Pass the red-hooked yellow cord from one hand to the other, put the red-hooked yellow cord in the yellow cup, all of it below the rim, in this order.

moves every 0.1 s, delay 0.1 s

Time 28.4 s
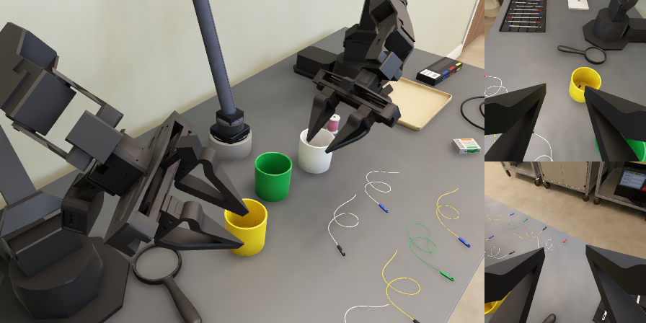C539 R504578323575565491488500401040 L534605391444566451433498574037

hold
hold
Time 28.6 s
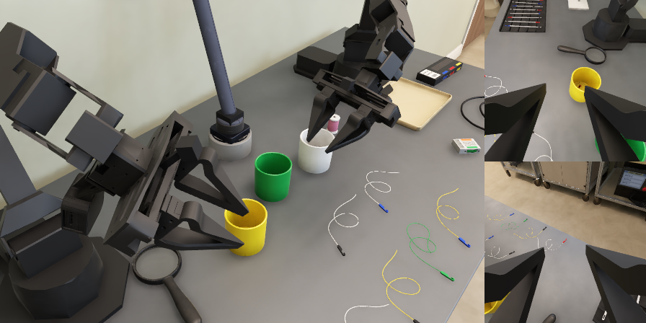C539 R504578323575565491488500401040 L534605391444566451433498574037

hold
hold
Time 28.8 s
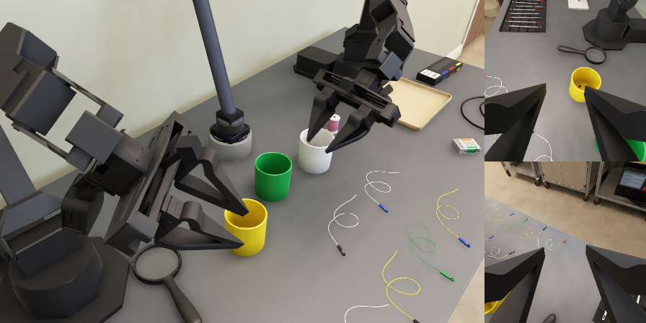C539 R504578323575565491488500401040 L535605391444566451433498574037

hold
hold
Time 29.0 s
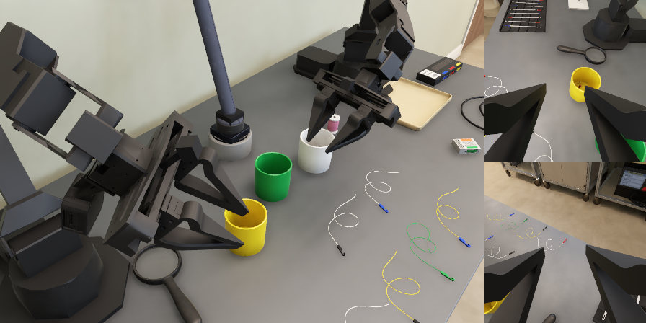C539 R504578323575565491488500401040 L535605391444566451433498574037

done
